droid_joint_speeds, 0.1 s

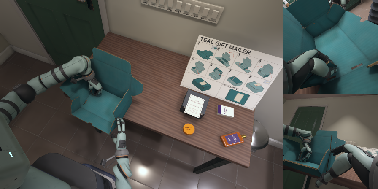R joints -11 24 -20 132 11 -8 40, 399 -111 852, 59 68 -44, 68 -13 72, 81, tips 13 -11 103, 18 91 104, 3 89 105. L joints 69 31 -42 69 115 -109 -1, 542 95 815, -24 25 -94, -10 95 28, 0, tips 16 -33 103, 17 -43 103, 5 -42 102. Torso joints 182. Base. Camera 176 -320 1686, 46 17 -87, 37 -93 2

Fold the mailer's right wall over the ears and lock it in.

[-0.26, -0.79, -0.04, -0.06, -0.30, 0.10, -0.21, 0.00, -0.001, 0.012, 0.008, -0.004, -0.019, 0.006, 0.000, 0.000, 0.000, 0.01, 0.00, 0.00, 0.01, 0.01, 0.00, 0.01, 1.00, 0.000, 0.000, 0.000, 0.000, 0.000, 0.000, 0.000, 0.000, 0.000, 0.000, 0.000, 0.000, 0.00]
